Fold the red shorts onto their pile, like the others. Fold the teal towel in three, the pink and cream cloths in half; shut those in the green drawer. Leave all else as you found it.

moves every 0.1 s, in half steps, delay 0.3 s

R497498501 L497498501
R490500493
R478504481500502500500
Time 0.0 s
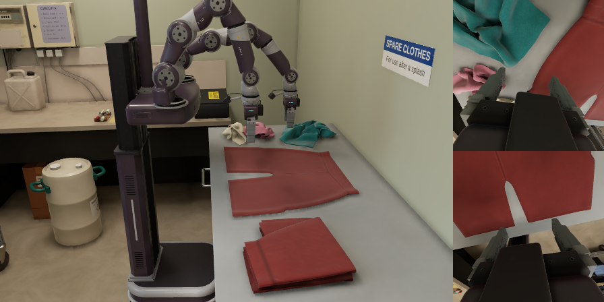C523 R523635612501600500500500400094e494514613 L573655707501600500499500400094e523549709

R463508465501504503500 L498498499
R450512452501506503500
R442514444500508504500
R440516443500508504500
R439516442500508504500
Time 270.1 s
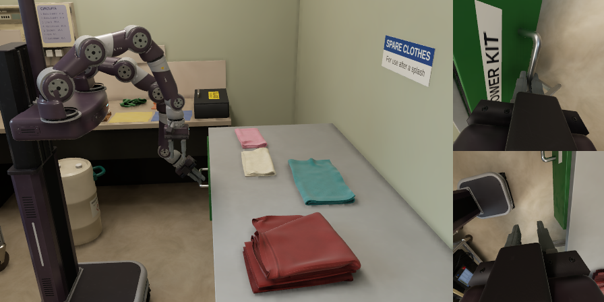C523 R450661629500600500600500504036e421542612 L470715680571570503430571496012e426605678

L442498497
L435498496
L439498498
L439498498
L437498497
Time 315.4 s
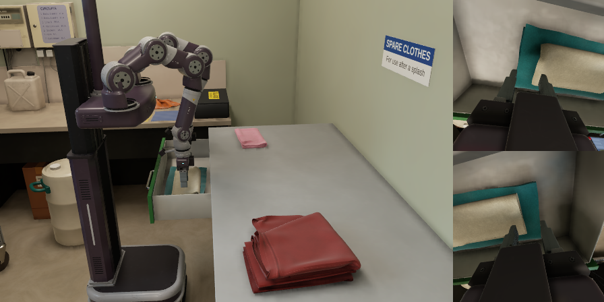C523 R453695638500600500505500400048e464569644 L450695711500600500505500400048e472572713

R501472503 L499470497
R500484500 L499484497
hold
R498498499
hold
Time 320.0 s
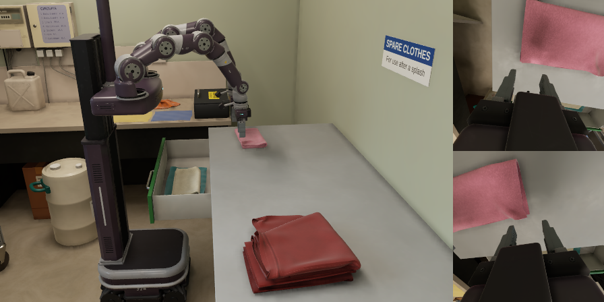C523 R521665703503600504509504400056e474560680 L513665757500600496512496401052e475552754

R521504503 L522506499
R504500500 L505500498499500497500
hold
hold
R499506502 L497504501
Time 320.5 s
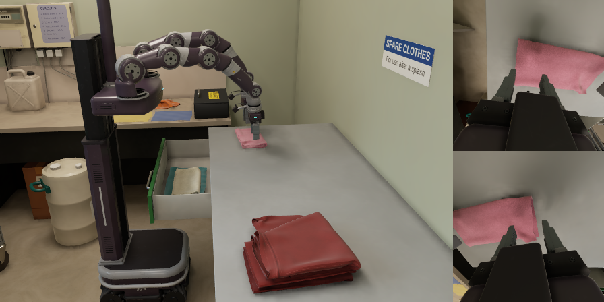C523 R533669706506599511510510401056e477570679 L527669758503600490513490401052e477561756

R498514504 L499512502
R499522506 L499522502500498500500
R499526506500498500500 L499526502
R498530504 L499530502
R499530502 L499530502
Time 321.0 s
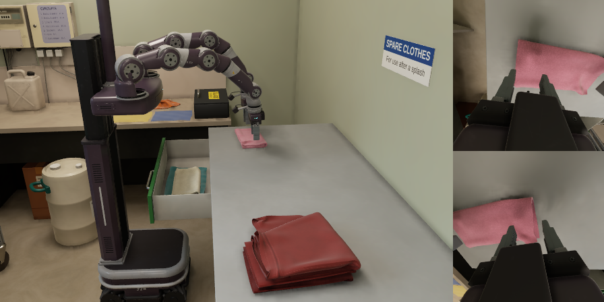C523 R533672707506599511510510401056e477574679 L527671759503599490514490401052e478564757

R498532499498500499500 L498530499
R498530499 L496530498
R498522499 L496524498
R497516496 L496516498
R497508496 L496512498
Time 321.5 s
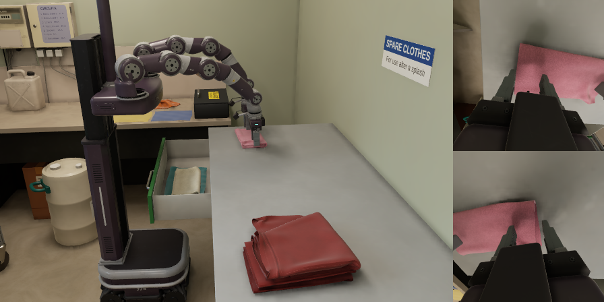C523 R533680708505599510511509401056e477585680 L527679759503599490514490402052e478572757

L496512498
R498506499
hold
hold
R498506504504500500492 L496512494496500500492
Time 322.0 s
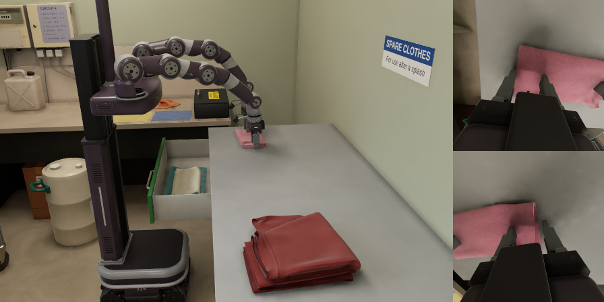C523 R533682708506599510511510401056e476587679 L527681759503600491514490401051e478573757

R497506507506500501500 L498512490494500499500
R497508512506500501492 L497512488491500500492
R498508514508500502492 L498510486491500500500
R496508518511500501500 L498510486491500500492
R497508516509500500492 L497512488491500500500
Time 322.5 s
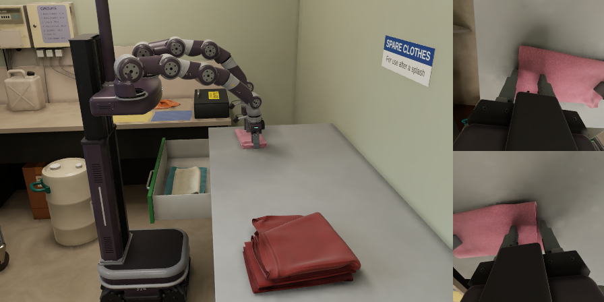C523 R533682708506599512511512401049e477587679 L527681758504599489514488402037e478574757

R498508514507500499500 L497510492494500499492
R498508510504500500492
L495510496497500501492
R497506505503500499492
L495510497498500499493
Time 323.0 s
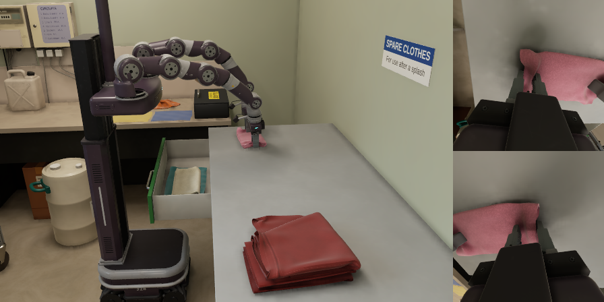C523 R533682711505598517511516402027e477588679 L528681756505599485514484402022e478574758

R497506501502500501492
L495510497499500502495
R496506498500500500493
hold
hold
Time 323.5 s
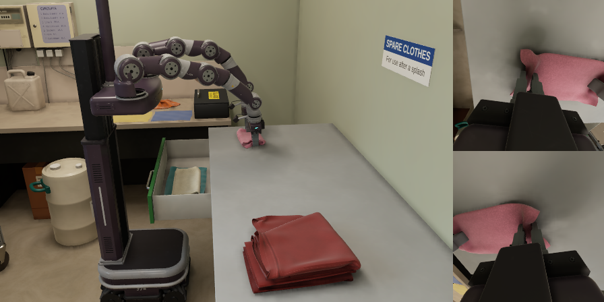C523 R533682712505598518511518402016e477588679 L528681756505598484514483402010e478574758

R495498496499500502493 L494502499499500502495
R495488496499500502493 L494492499
R493476497498500499494 L491480500
R493462497498500499494 L491464500
R490456493497500501495 L490456498503502499500
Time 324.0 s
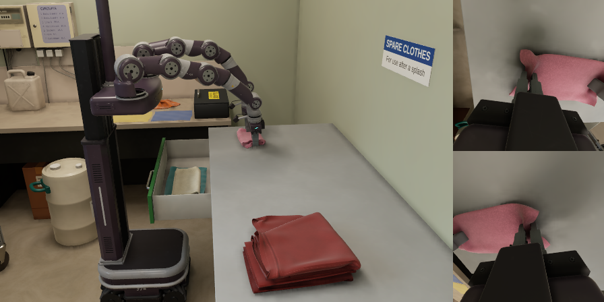C523 R533681712505598519511518402012e477586679 L528681756505598483514483403006e478573758

R485460489496502500500 L486460496504502500500
R480464486493502501500 L484464492506502501490
R477466483493500501500 L482466487506502501500
R473468478493500501500 L477466483506502501500
R470470475495500502500 L474470481505502503500
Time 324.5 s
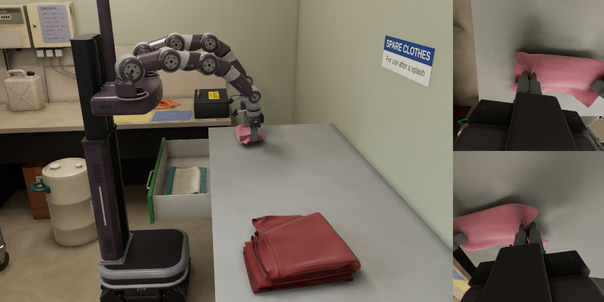C523 R531672711505598517510516402011e477572679 L525672756504599485513484402005e477562757

R471478477495500502500 L474476481505502503500
R478484481495500502500 L480482486
R488492488 L488490492
R494496493 L495496497502500501500
hold
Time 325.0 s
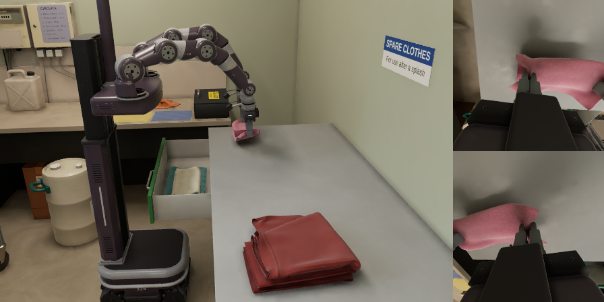C523 R525665706505599512510512401011e475560679 L520665751504599489512489401005e475553752

hold
R497500496 L497498501
hold
hold
hold
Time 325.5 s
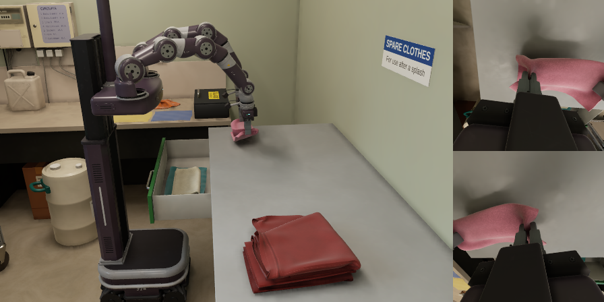C523 R524665705504599512511511401011e475560679 L519665750503599489512489401005e475552752

hold
R502506496 L500506500
R504514497 L504514502
R508524497 L508524502
R510532498 L510530502
R510536498 L510534502
R510534498 L508534502
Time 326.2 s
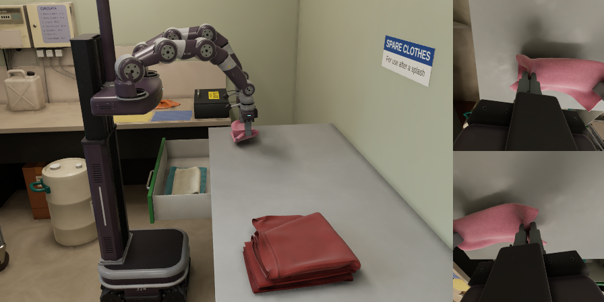C523 R525668705504599511511511401011e475563679 L520668751503599489512489401005e476556752

R508534497 L506532501
R508534497 L506532501
R506528496 L505526503
R502522496 L504518502
hold
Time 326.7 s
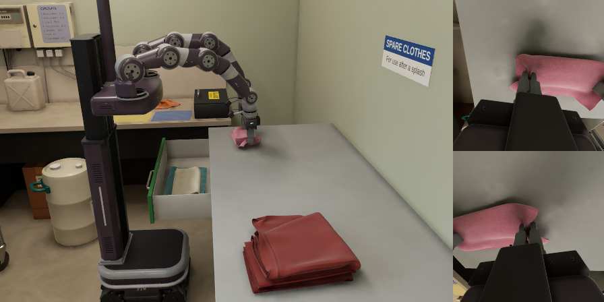C523 R528678706503599511510511401011e477575679 L523678751502599489512489401005e478566752

R499502497 L497502501
hold
hold
L497498507502500501540
L496498514502500501540
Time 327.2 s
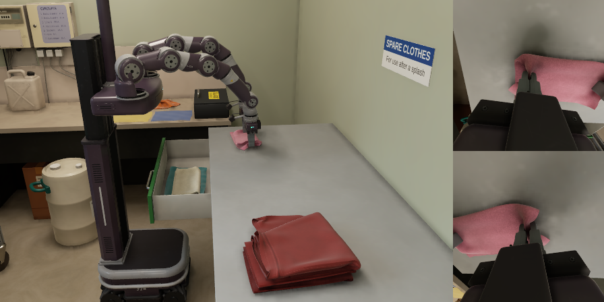C523 R528680706504599512510511401011e477578679 L524680751503599489512489401005e478568753

L497496516501500498530
L497496516
L497496516
L495496515
hold
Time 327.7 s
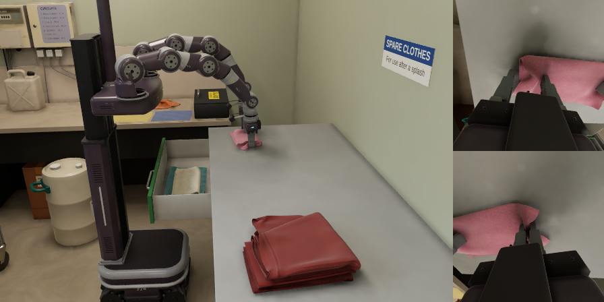C523 R528680706504599511510511401010e477578679 L523680754504599490512489401055e478568755

L498498504
hold
hold
L497498505
L496496514
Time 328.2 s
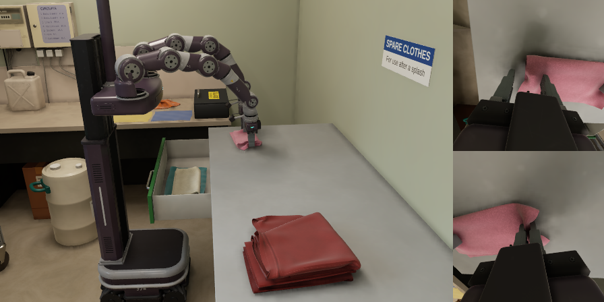C523 R528680706504599511510511401010e477578679 L523680757503599490512489401055e478568756

L496492518
L495488515
L497482507
L498474499
L499472497
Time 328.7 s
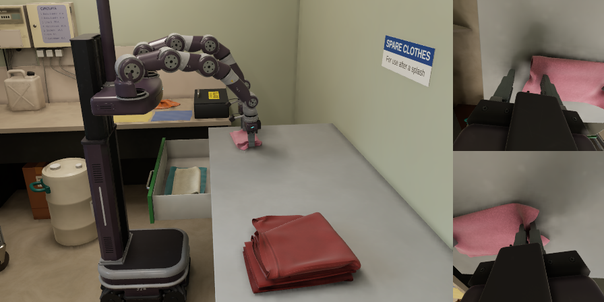C523 R528680706504599511510511401010e477578679 L523679760504599490512489401055e477567758

L497476496
L497486496
L499494497
hold
hold
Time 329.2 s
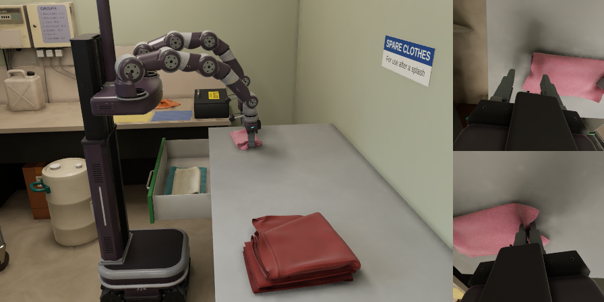C523 R528680706504599511510511401010e477578679 L522673760504599490512490401055e477562758

L501500489
L504502482502498501500
L507506475502496501500
L509512471502496501500
L508516477503496499500
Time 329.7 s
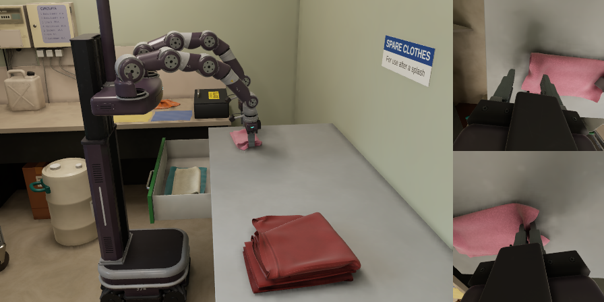C523 R528680706504599511510511401010e477578679 L523674758503599490512490401055e477563757

L504518482503494499500
L501520489
L500522496
L498522499
L498516499
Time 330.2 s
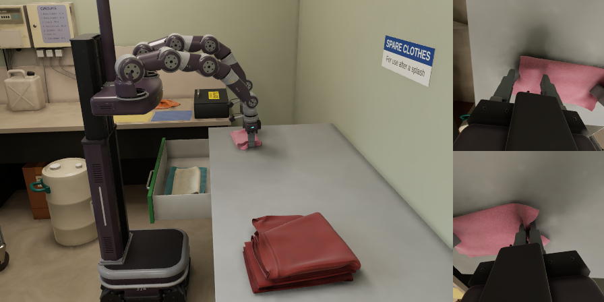C523 R528680706504599511510511401010e477578679 L525679753503600492517492402055e478568753

L498508499
hold
hold
hold
L492502498
